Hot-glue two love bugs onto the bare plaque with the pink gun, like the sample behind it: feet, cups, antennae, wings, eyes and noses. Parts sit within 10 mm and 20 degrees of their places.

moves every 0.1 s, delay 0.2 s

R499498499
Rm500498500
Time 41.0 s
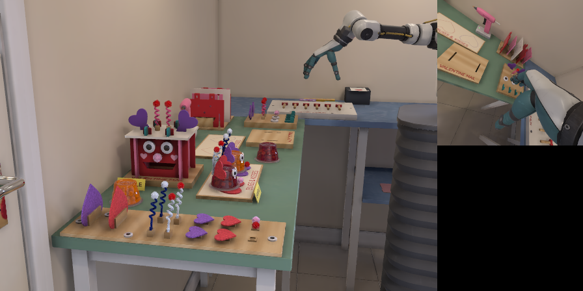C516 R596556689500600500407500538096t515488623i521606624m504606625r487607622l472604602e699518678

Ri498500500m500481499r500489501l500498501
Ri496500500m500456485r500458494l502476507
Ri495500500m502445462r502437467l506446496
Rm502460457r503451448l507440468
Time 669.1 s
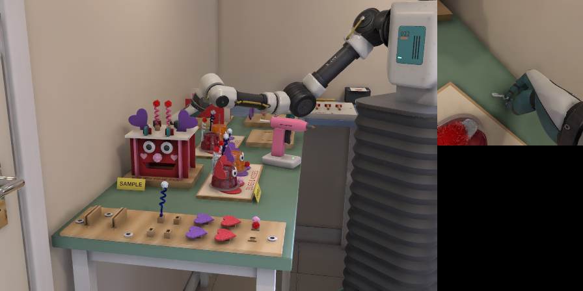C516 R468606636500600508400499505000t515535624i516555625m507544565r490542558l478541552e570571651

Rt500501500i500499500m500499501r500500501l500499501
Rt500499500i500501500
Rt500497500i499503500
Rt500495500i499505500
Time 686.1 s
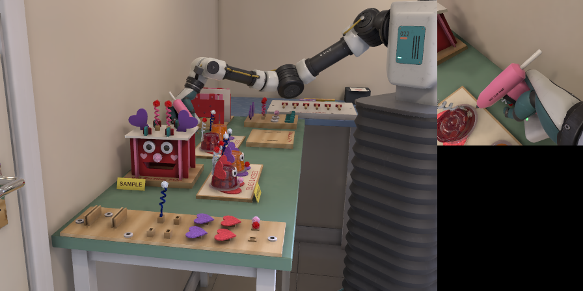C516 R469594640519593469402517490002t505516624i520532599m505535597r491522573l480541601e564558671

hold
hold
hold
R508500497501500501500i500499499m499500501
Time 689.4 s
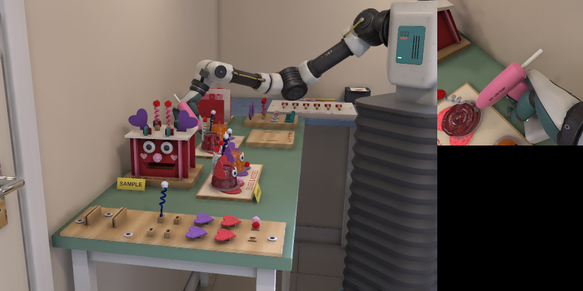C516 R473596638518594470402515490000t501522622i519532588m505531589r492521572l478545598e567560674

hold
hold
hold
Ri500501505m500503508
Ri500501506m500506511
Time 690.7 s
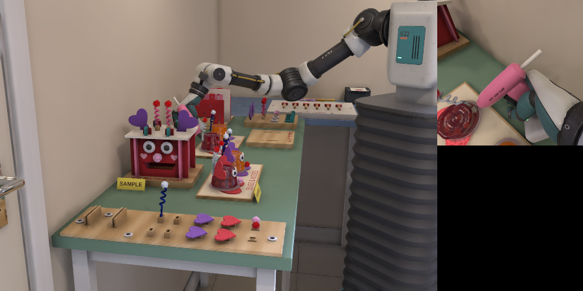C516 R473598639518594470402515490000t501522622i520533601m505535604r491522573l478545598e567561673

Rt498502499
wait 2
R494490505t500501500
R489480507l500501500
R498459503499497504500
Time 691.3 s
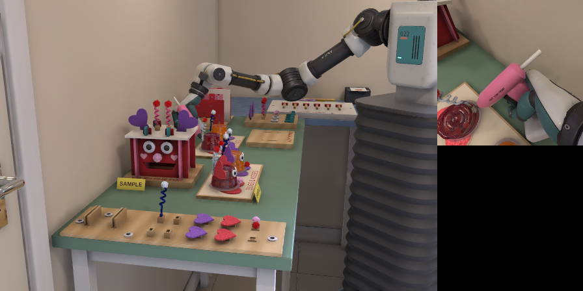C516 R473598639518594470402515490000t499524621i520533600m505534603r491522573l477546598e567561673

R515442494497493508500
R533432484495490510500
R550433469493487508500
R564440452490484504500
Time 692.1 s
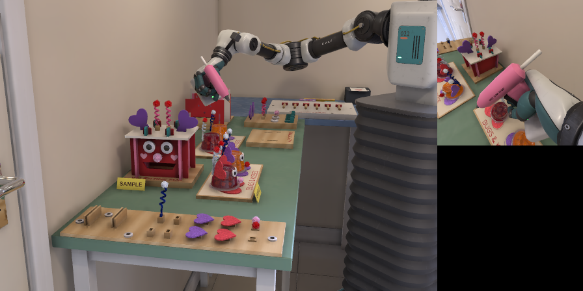C516 R497564620517588457407501464000t499524621i520533600m505534603r491522573l477546599e572538701

R573534441466488482500
R568537448465492482500
R566538452465495482500
R560539456468497483500
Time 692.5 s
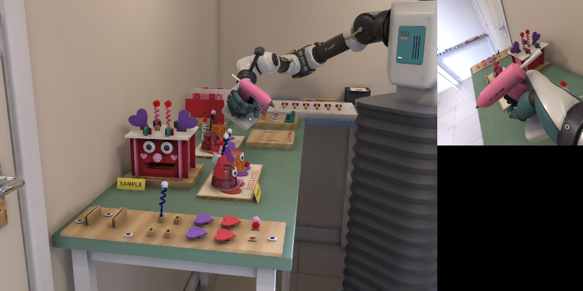C516 R531575592547552429417501445000t499524621i520533600m505534603r491522573l477546599e583553700

R554538458471498484500
R537531470480499489500
R519524484490500494500
R505514496
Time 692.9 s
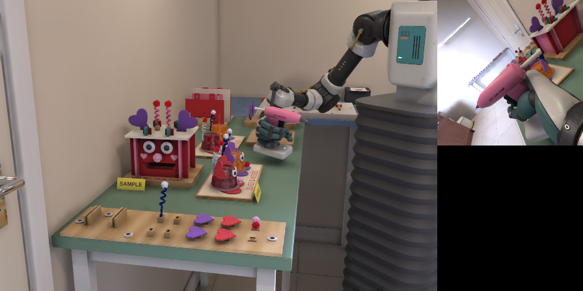C516 R551588577556512418418496443000t499524621i520533600m505534603r491522573l477546599e603579685

hold
R500502500501500500500
Rl500501499
hold
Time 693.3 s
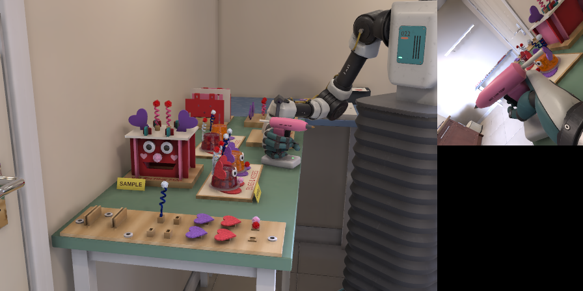C516 R553591576557509418418496443000t499524621i520533600m505534603r492522574l477546599e605581682

Rr500500496l500501500
Rt500501500r500500499l500500501
Rt500498500i500501500m500501500r500501501l500500501
Rt500496500i500503501m500504501r499502501l500502501
R501501499500500500500t501492501i501510508m500510506r499505506l499507503
Rt506475502i502532521m499536518r497537536l498531512
R497500504t512469501i501536521m498537517r496567543l494543508
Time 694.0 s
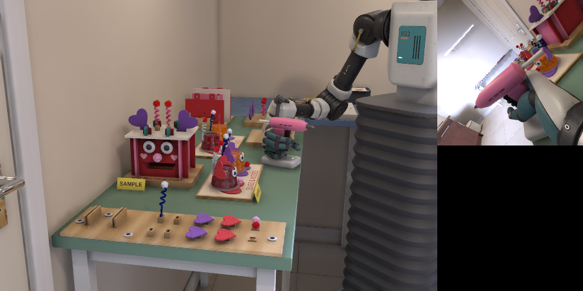C516 R552591576557510418418496443000t499521621i520535601m506536603r491524576l477549599e605581682

R487495519t510480501i500536514m499532513r498557531l497532503
R476491536t509497501i500527505m501524506r500525508l499516497
R469489546t505508501i500518502m501517503r500510501
R471489543m501511501
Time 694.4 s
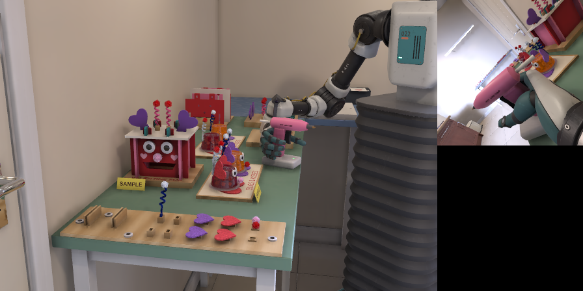C516 R550590580557509418418496443070t511493623i521577625m503577623r488585621l472591609e603578685

R482492526i500504500m500505500r499507501
R494495508
Rm500501500
Ri500501500r500501500l500501500
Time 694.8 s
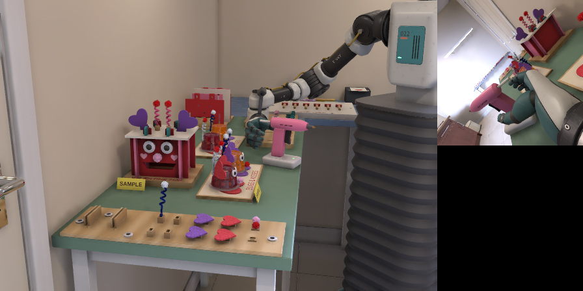C516 R540587594556510418418496443075t515501624i521591626m504591625r487592622l472593608e591563697

hold
R500499500i499502500m500498500
Rt500496500i498505500m500483495r500489499l500498501
Rt500491500i496510499m501464479r501466488l503475502
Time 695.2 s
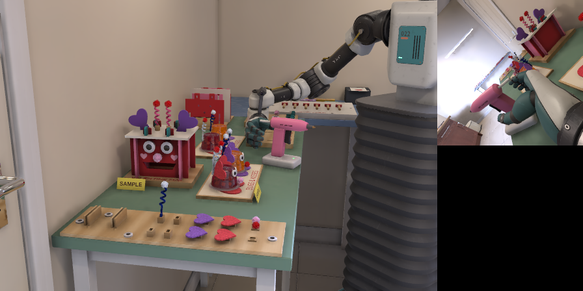C516 R540587594557509418418496443076t515501624i521592626m504592625r487593622l473593608e591563697

Rt500489499i495511498m502458458r502451464l506450486
Rt500491498m502472457r502463450l506452462
Rt501496499m501489473r502484460l505476452
Rl501497471
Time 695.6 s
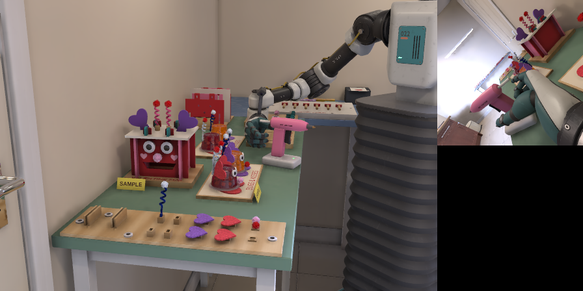C516 R540587594557509418418496443070t514491624i516604624m505548593r489547597l476551602e591563697

Rm500500497l499503489
Rr500500498l500500496
R496496501502500501500t500505501i500491501m500500499
R473484513512503506500t500511501i500483501
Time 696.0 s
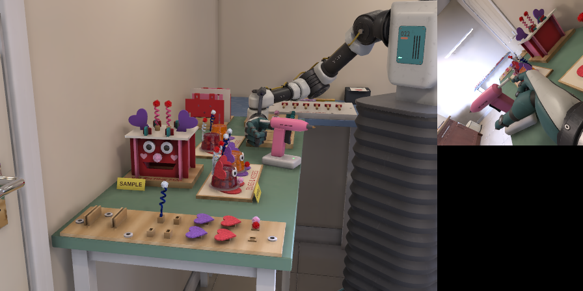C516 R540587594557509418418496443071t515488623i515605624m506544575r490540567l479540563e591563697

R447470527523506511500t500513501i500484501l500500499
R429461538529509516500t500513500i500486500
R424461541529513518500t500512500i500486500
R425463541527515519500t500512500i500487500
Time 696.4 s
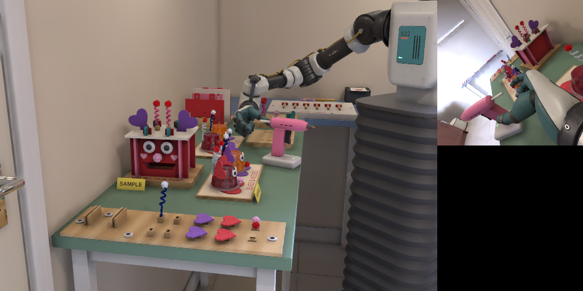C516 R527581601551530419416499446050t516500625i515588625m506544574r490540566l479539560e584553702

R426476545525518517500t500512500i500488500
R427493550523520515500t500511500i500489500
R432519551520523511500t500509500i500496500
R441542547517524506500t500509500i500496500
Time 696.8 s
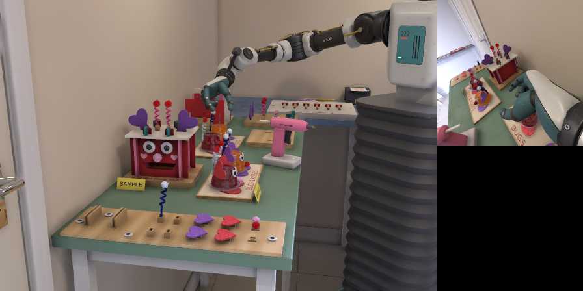C516 R498572618525565429407494463027t515515625i515572625m506543574r490540566l478539560e575530706

R453562540515523501500t500500499
R466575533515521496500t501511497i502484496m500500498r500500498l501500498
R478574523513517494500t499504500i499499500m500500501r500501500l501500500
R491556508509511495500t499502501i499503501m500500501r500500501
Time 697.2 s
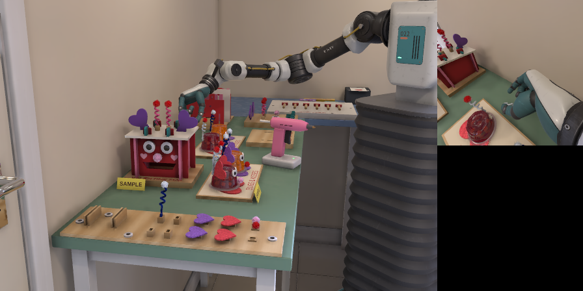C516 R473591638499582443400494492014t516524624i516563625m506543574r490540566l479539560e575555692

R499532497i499504501r500500501
R503513494t500500501i500502500
Rt500501500
Rt500501500
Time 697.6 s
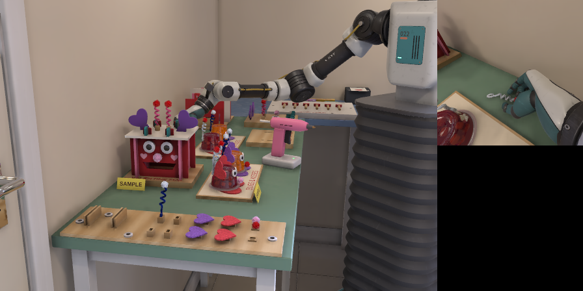C516 R470606640498586450400499502012t515526624i515564625m506544575r490540566l479539560e575563682

R502502498
Rt499503500i499500501
R501502497t499506500i500492501
R501502496i500496500
Rt499506500i501493500
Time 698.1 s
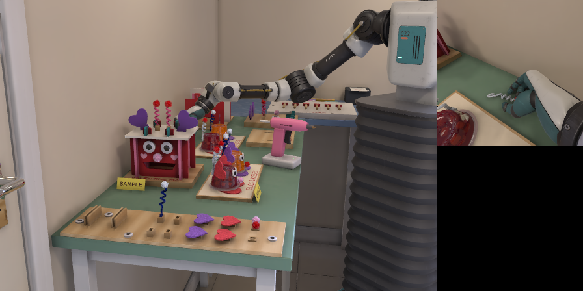C516 R470606640498587450400498502012t516528625i515565626m506543574r490540566l479539560e575564681

R501502497t499506500
R501493498t500507498i501492498m500500499r500500499l500500499
R502482498t499503499i500499499m500500499r499500500
R502479499t499503499i500499499m500501500r499500500
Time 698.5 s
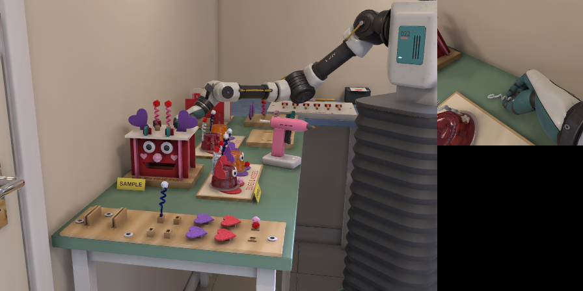C516 R470606639498587450400498502002t516534625i516558626m506543574r490540566l479539560e575564680

Rt499502500m500500501
R502495499t500505499i501495499m500499500
Rt501510497i502490497m500500497r501501498l500501498
Rt501512496i502488496m500500497r501500497l501500497
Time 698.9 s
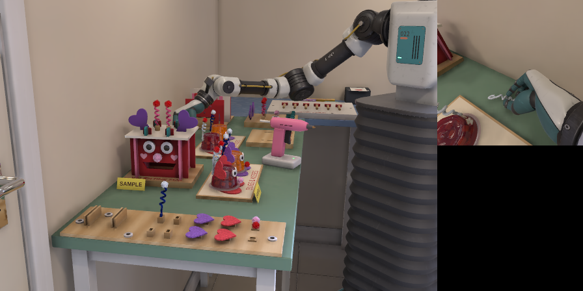C516 R470601639498587450400499502002t515534625i516558626m506544575r489540566l479539559e574562683

R502495498503499503500t501509497i501491497m500500497l501500497
R504482496513495510500t501507498i501493498m500500497r500500497l501500498
R508470493524491519500t501506498m500500497r500500497l500500498
R513463488533487528500i501494498m500500497l500500498
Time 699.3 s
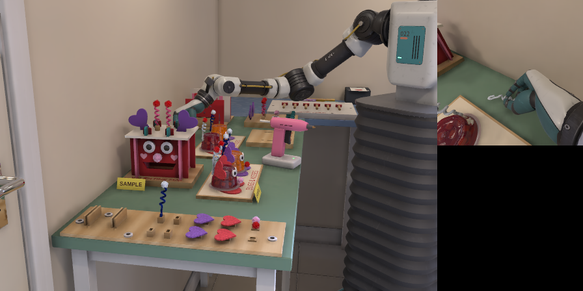C516 R470600639497588452400497501000t515536624i516557625m506544571r491540563l479539556e574562683

R520469484536486533500t501505498m500500497r500501497l500501498
R526477481537487536500i500495499m500500497r499501498
R530486481534488536500i501495498r499501499
R531493480531489534500t501508498i501492497r499501499l500501499
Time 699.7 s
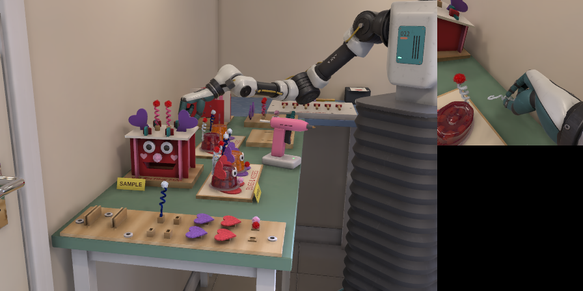C516 R475588635462592493412462473000t515535624i516556626m506544567r490541559l479540554e583569684

R531497481529490532500m500501498
R529501483526492527500t501510497i502491497r500501498l500501499
R526505486522493522500t501511496i502490496m500501498r500501498l500500499
R521506488516494515500t501511497l500500499
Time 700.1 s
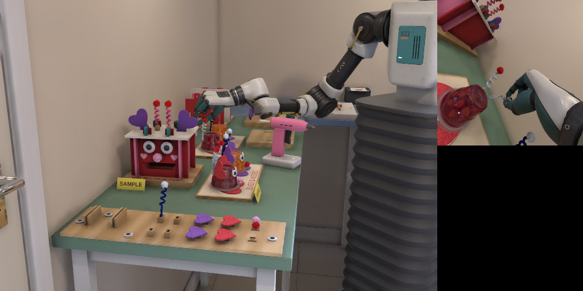C516 R485585629427566517437445445000t515536624i516556625m506545565r490542558l478541553e599580680

R516504491t501510497m500500499r500501499l500500499
R510500493t501511496i501489496
Rt501512496m500500499r500501499
R502499498500500500500
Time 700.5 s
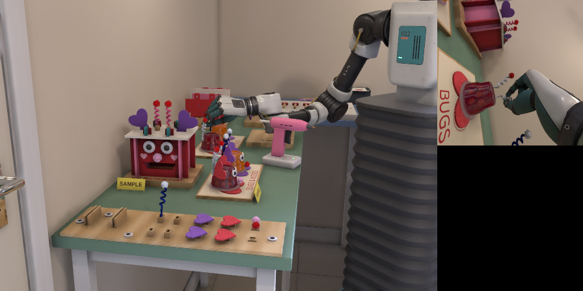C516 R490586626418553522447446434000t515536624i517555625m506545563r490543556l478541551e605582680

Rt501511497
hold
Rt502510497i502490497
Rt501508497i501491497
Rt501507498i501493498
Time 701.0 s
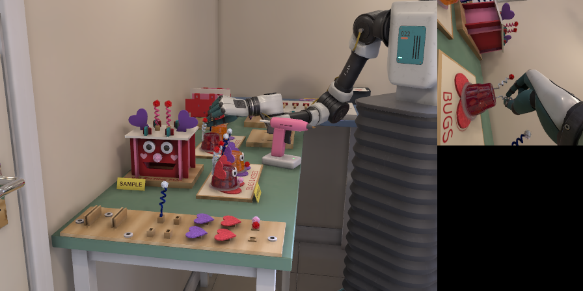C516 R491586626418553522447446434000t515537624i516555625m506545563r490543556l478542551e606582679

Rt501505499i501495498
Rt501504499i501496498m500499502r500499501l501500501
Rt501503499i501497499m500499503r500499502l501499502
Rt501502499i500497499m500499504r500499503
Rt501505498i501494498l501499502
Rt501506498i501492497m500501500l501500500
Rt501509498i501490497m500501498r500501499l500501499
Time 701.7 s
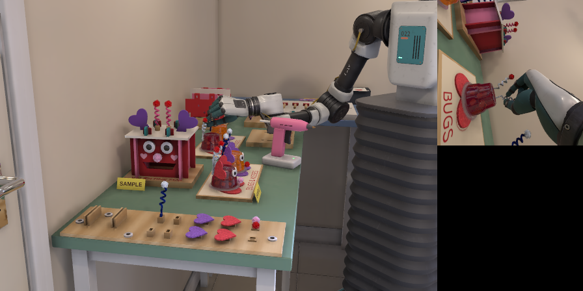C516 R491586626418553522447446434000t515536624i516556625m506544567r490542559l479540554e606582679

Rt502511497i502488496m500500497r500501498
Rt502512496i502488495m500500498r500501498l500501498
Rt502509497i502490496m500500498r500500498
Rt501504499i501496499
Rt500502499i500498499m500500501r500499501l500499501
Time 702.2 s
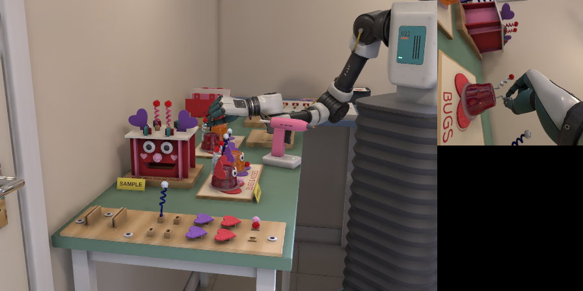C516 R491586626418553522447446434000t515537624i516555625m506545564r490543557l478542552e606582679

Ri500497499m500499503r500499502l500499502
Rt501502499m500499504r500499503l501499503
hold
Rt501503500i501496499
Rt501504499i501495498
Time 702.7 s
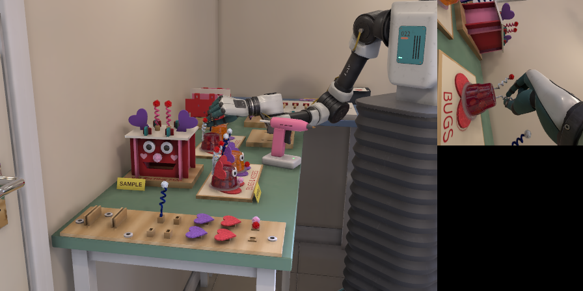C516 R491586626418553522447446434000t515536624i516556625m507544566r490542558l478541553e606582679

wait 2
Ri500496499
Rt501505499i501495499m500500499
Ri501494499r500500499l500500499
Ri501494498
Rt500503499i500495498
Ri500497498
Rm500500501r500500501l500500501
